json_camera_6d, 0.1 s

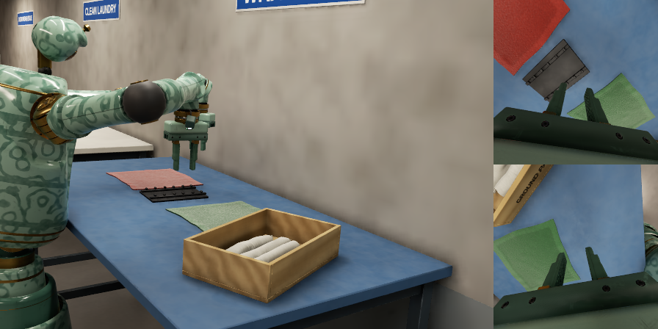R -171 3 1452, -7 98 20, -89 3 -45, 36. L -174 -64 1878, -5 98 19, 92 12 -38, 34. Base. Camera 496, 6 -98 -20
{"right": {"position": [-0.171, 0.003, 1.452], "rotation": [0.445, 0.207, -0.871, -0.893, 0.028, -0.449], "gripper": 0.036}, "left": {"position": [-0.174, -0.064, 1.878], "rotation": [0.398, -0.156, 0.904, 0.916, 0.123, -0.382], "gripper": 0.034}, "base": [0.000, 0.000, 0.000]}

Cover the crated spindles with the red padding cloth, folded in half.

{"right": {"position": [-0.171, 0.003, 1.452], "rotation": [0.445, 0.207, -0.871, -0.893, 0.028, -0.449], "gripper": 0.036}, "left": {"position": [-0.174, -0.064, 1.878], "rotation": [0.398, -0.157, 0.904, 0.916, 0.122, -0.382], "gripper": 0.034}, "base": [0.003, 0.056, 0.021]}
